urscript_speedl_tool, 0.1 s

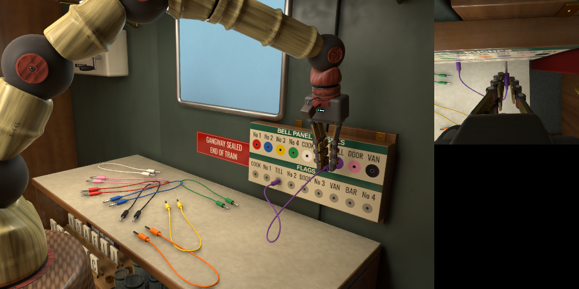R 286 260 823, 15 98 15, 71 0 -70, 14. Base. Camera 486, 0 25 97, 100 -1 0

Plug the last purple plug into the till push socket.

speedl(in_tool([0.000, 0.000, 0.000, 0.00, 0.00, 0.00]), a=5)
rq_move(255)
set_base([0.000, 0.000, 0.00])
